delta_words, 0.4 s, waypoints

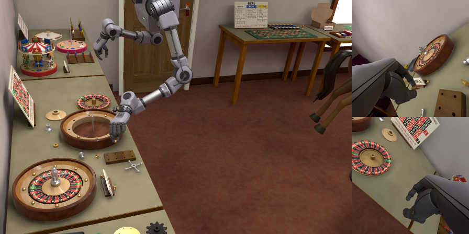R -416 849 2181, 23 93 30, -87 33 -36, 10, tips 15 29 124, 22 64 126, 5 44 74, -11 40 66, -27 38 59. L -210 949 1366, 6 87 -49, 40 43 81, 2, tips 15 -33 124, 21 -56 125, 5 -44 65, -12 -42 57, -28 -40 52. Base. Camera 1078, 4 50 86, 100 -9 0

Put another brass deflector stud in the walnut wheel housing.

R right 0 open 1t500500500i501500500m500500500r500500500l500500500 L left 43 down 2 away 42 tipnear 5 cw 14 tipright 9 close 1t503487496i499512495m500500499r500499499l500500499 B500500500
